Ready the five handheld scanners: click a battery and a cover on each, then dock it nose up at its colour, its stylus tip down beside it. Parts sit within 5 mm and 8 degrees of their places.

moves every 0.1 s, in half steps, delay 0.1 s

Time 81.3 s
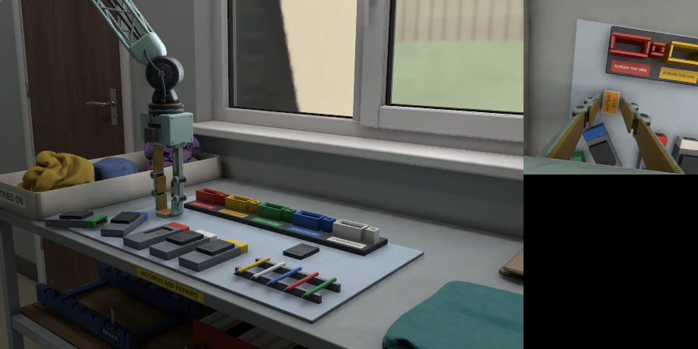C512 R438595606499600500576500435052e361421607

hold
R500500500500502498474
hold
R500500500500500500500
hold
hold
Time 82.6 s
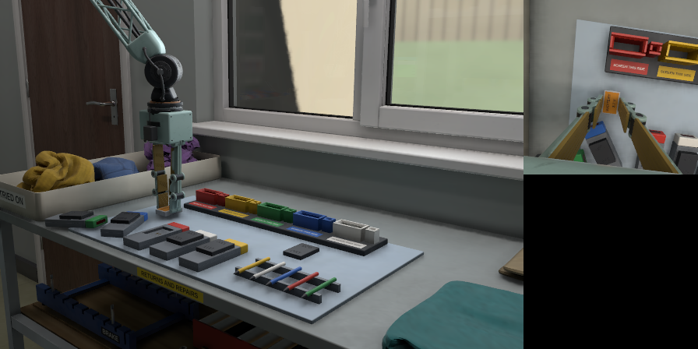C512 R438591604500600500576500435038e358418605

R503480418
R504482406
R504488402
R504490402
R504492404
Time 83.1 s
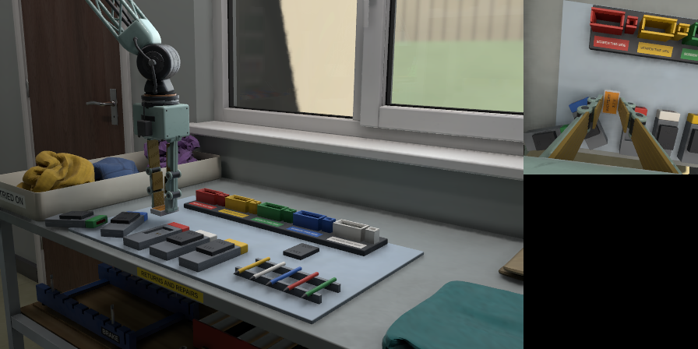C512 R439586581500600501576501435038e357418590

R502494406
R503500420
R502504436
R502514460
R501518480
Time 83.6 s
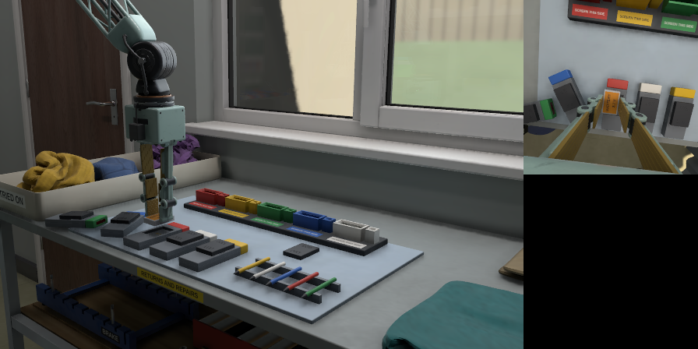C512 R439586560500600501576501435038e357420580

R500514494
R500504498
hold
hold
R500502500
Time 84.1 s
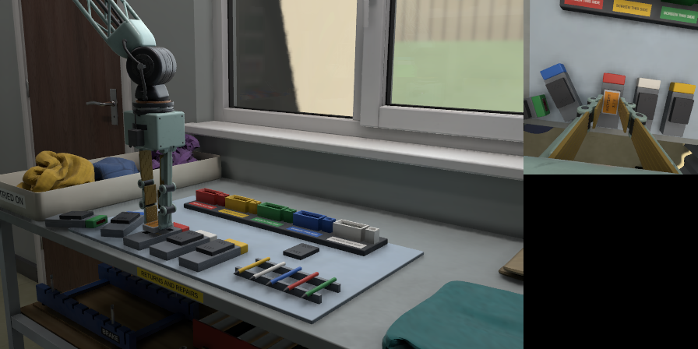C512 R440588558500600500576500435038e358421580

R500506498
R500508498
R500510498
R500516500
R500522500
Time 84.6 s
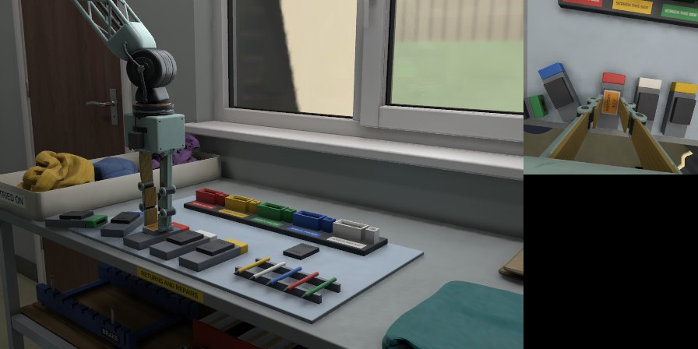C512 R440590558500600500576500435038e359422579

R500530500
R500538500
R500536500
hold
hold
R500516500
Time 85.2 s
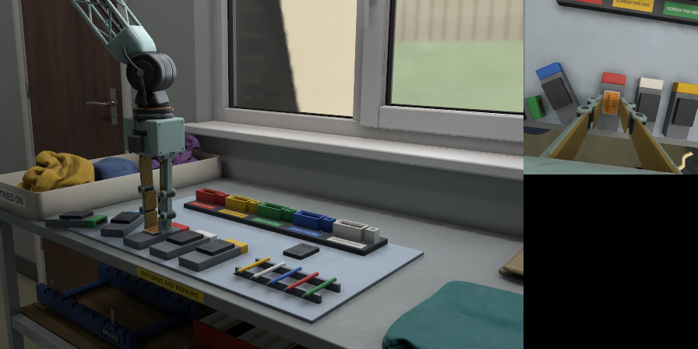C512 R439592558500600500576500435038e360423579

R500504500
R500496500
R500490500
R500490500
hold
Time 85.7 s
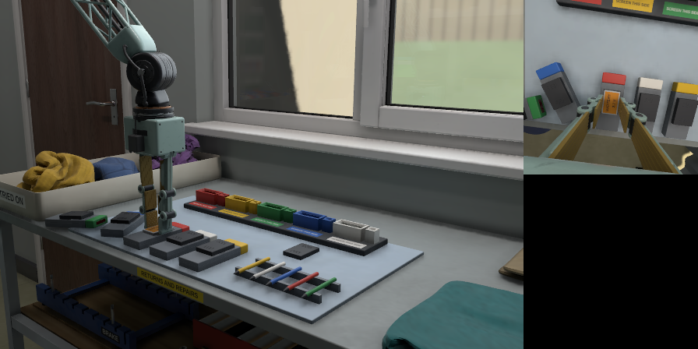C512 R440591558500600500576500435038e359422579

hold
hold
R500504500
R500510500500500500511
hold
hold
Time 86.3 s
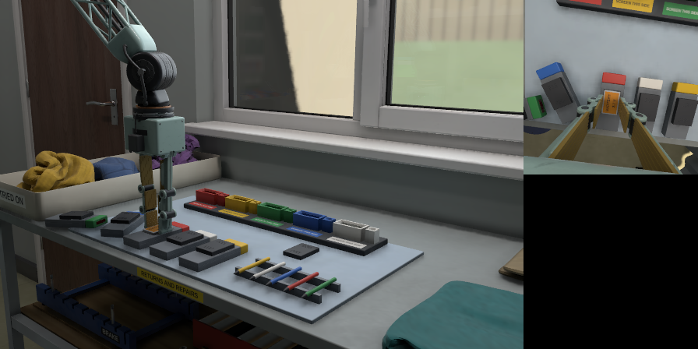C512 R440591558500600500576500435042e360423579

hold
hold
hold
R502486502
R506472504500500500510
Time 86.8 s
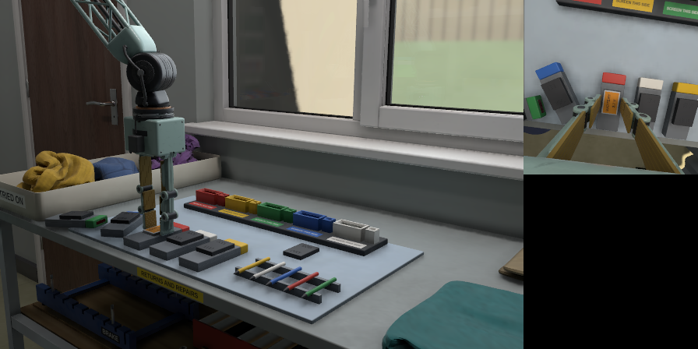C512 R440591558500600500576500435050e359422579

R519470515
R539480527
R560488542
R572494549
R576500555
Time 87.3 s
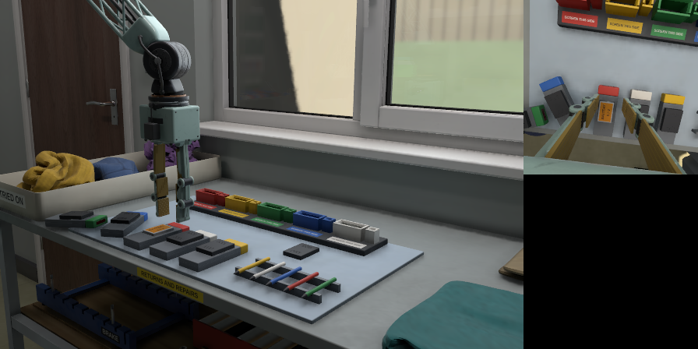C512 R453585567499600500576500435060e363425584

R576502555
R568500549
R558502540
R541502528
R527502519
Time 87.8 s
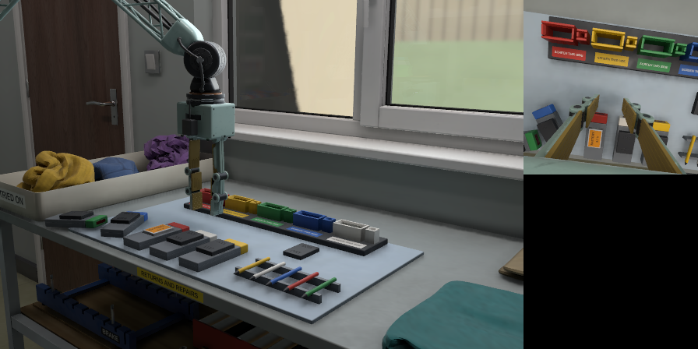C512 R468586578499600499576501435060e373433591

R512500508
hold
R500500500
hold
hold
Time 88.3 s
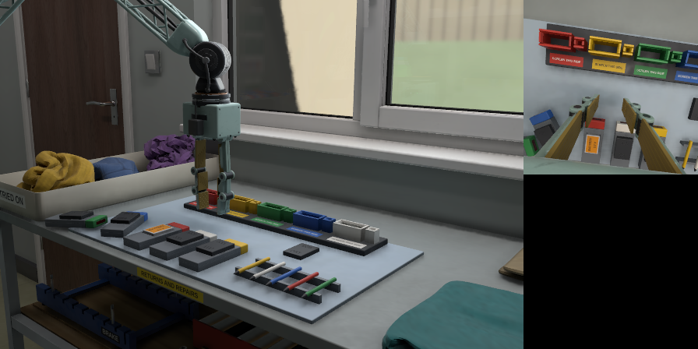C512 R469585579500600500576500435060e373434592

B500494500
B500484500
B500471500
B500460500
B500452501
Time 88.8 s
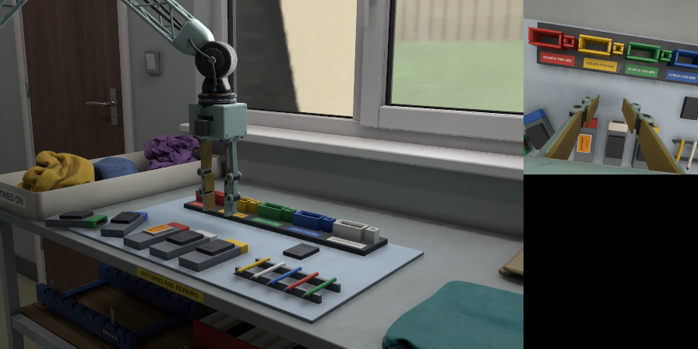C512 R477585572500600499576499435060e381433585

B500445501
B501441501
B501438500
B500438500
B500440501
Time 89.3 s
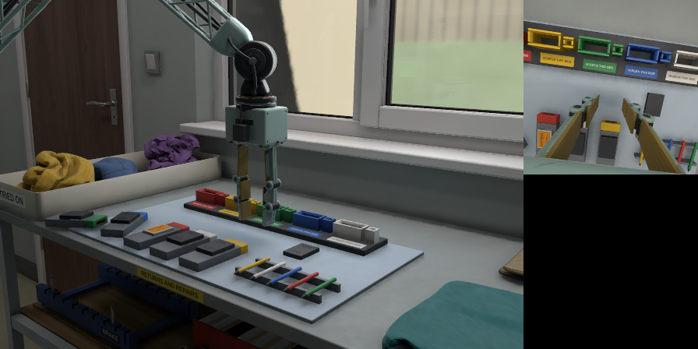C512 R501585552500600500576500435060e405434564

B500446501
B500453501
B500461500
R500500502 B500471500
B500483500
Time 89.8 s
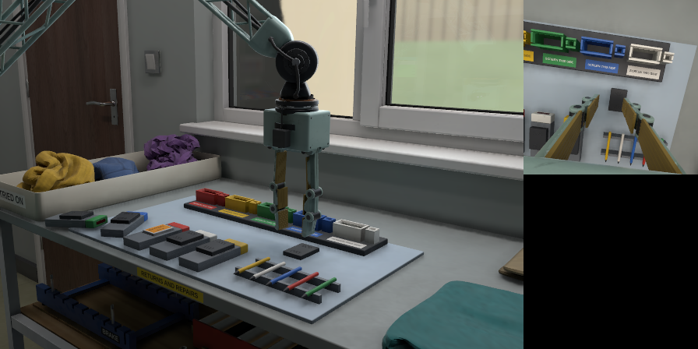C512 R520586536500600500576500435060e423434549

hold
hold
hold
hold
hold
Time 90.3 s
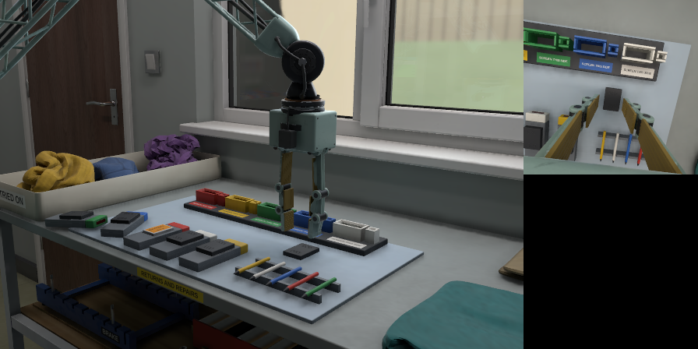C512 R520586537500600500576500435060e424434549

R502514496
R502526490
R502532492
R500524496
R500512500
hold
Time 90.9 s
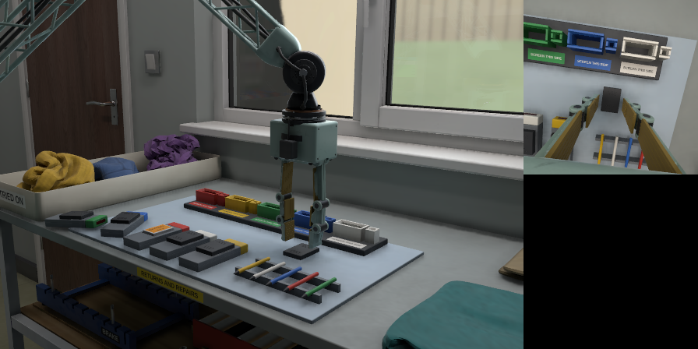C512 R521592535500600500576500435060e427437547

hold
hold
R502510500
R502520502
R502524502
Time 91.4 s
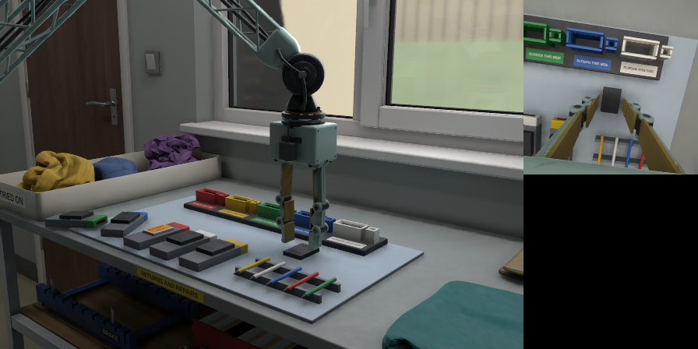C512 R521593535500600500576500435060e428438547

R500516500
R500508500
hold
R500500500
R500500500500500500474
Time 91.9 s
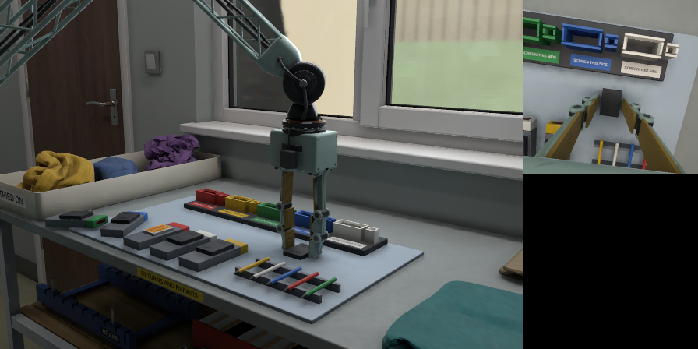C512 R521596535500600500576500435060e429439547

hold
R500500500
hold
hold
hold
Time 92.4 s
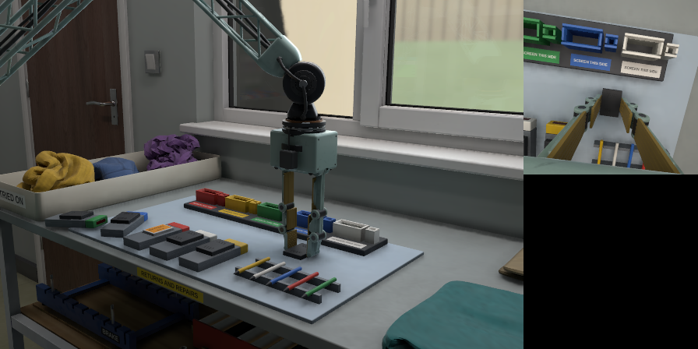C512 R521596535500600500576500435046e429439547

hold
hold
R494478502
R482458505
R452448512
R425460521
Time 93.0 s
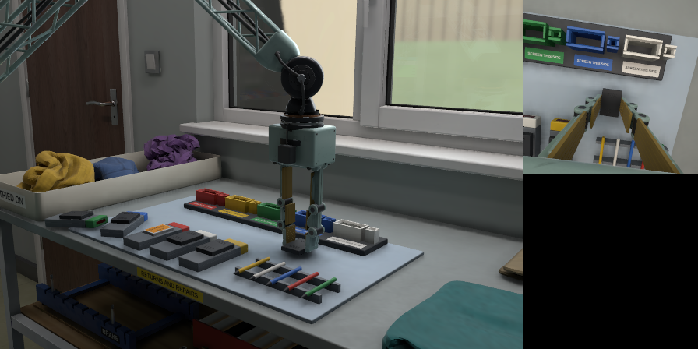C512 R518590536501600500576499435046e423432548

R403472527
R393482532
R389490532
R389494532
R389496532
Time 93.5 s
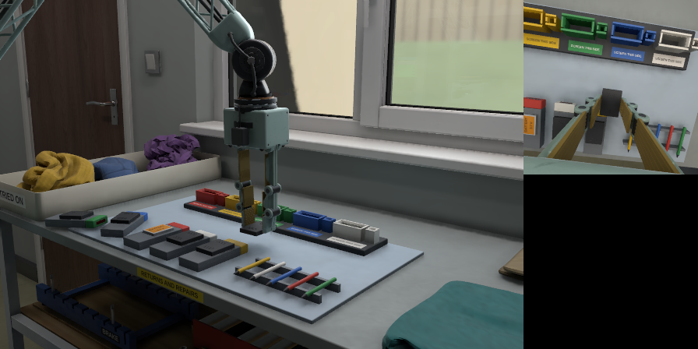C512 R489584544503600499576498435046e405415553

R389498532
R389496530
R389498530
R389498532
R391500532
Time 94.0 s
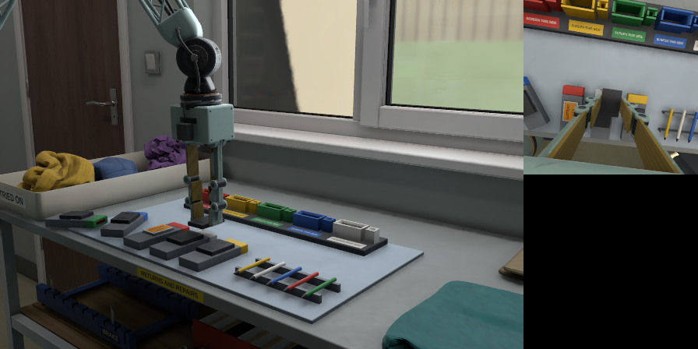C512 R462584552502600499576498435046e388404558

R399504527
R413510523
R443518518
R468522511
R488516504
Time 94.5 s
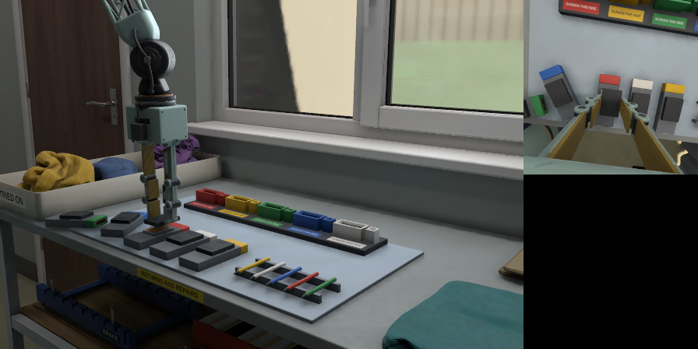C512 R441586558502600499576498435046e381399561

R496506500
hold
R502500500500502500500
R500500500
hold
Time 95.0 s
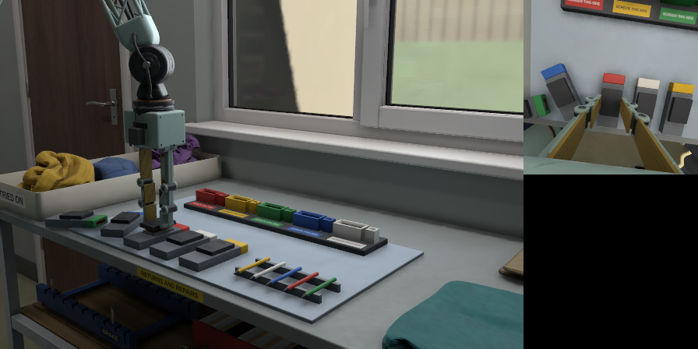C512 R440587558500600500576500435046e382400560

hold
hold
R500504500
R502510500
R502512498
R500512498
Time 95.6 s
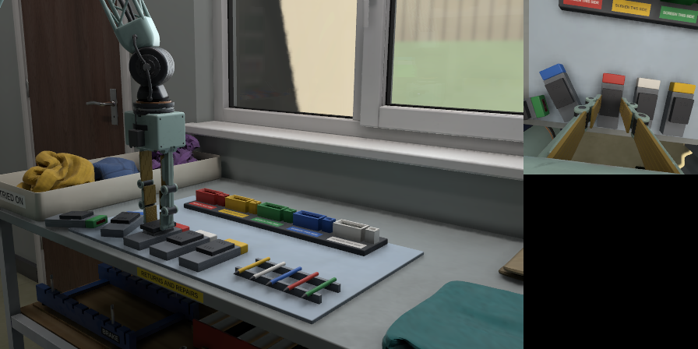C512 R440589558500600500576500435046e384401560

R498514500
R500520500
R500522500
R500528500
R500530500
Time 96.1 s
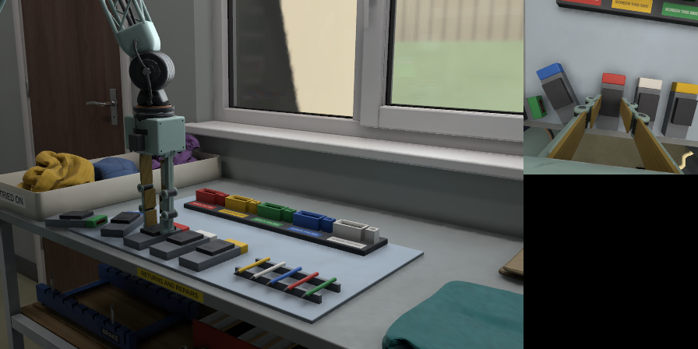C512 R440591558500600500576500435046e386402560

hold
hold
R500516500
R500504502
R500496500
R500490500
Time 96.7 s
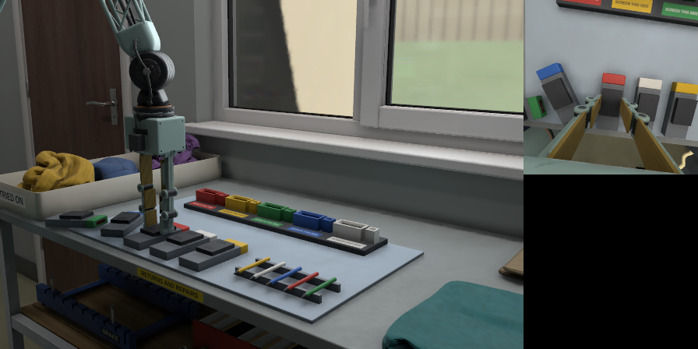C512 R440591558500600500576500435046e385402560

hold
hold
hold
hold
R500504500
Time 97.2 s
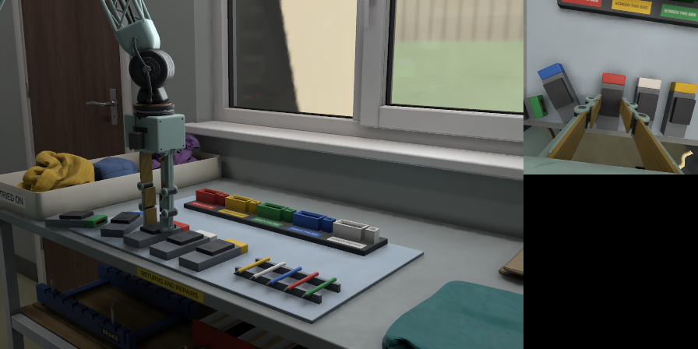C512 R440590558500600500576500435046e384401560

R500510500500498500511
hold
R500502500500500500500
hold
hold
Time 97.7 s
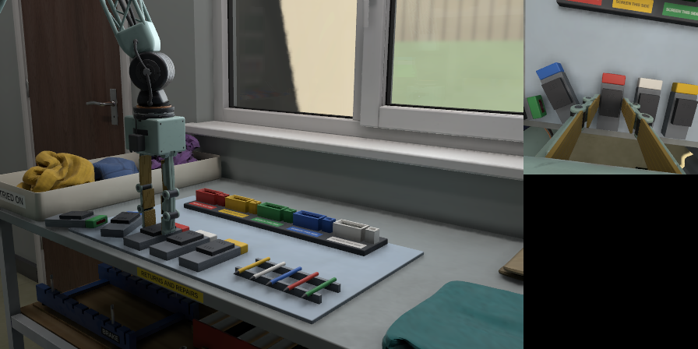C512 R440591558500600500576500435058e386402560

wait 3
R500488500498500502500
R500476500494500504506
R498476502484500515500
R498486500473500523500
R502490500461500533500
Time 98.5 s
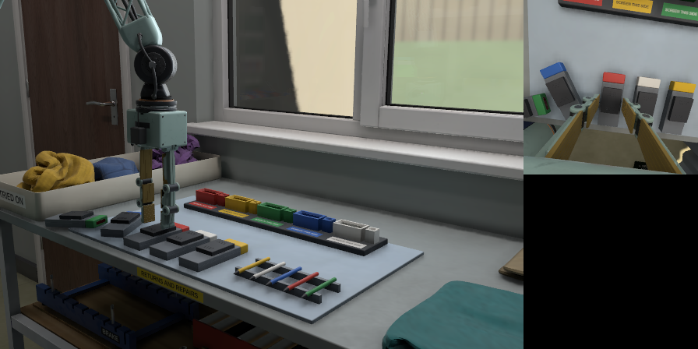C512 R439587558491599490576500435064e386402565

R500488496453500540500
R502490496449500544500
R498490496447500544500
R498498498449500542500
R498504498453498538500
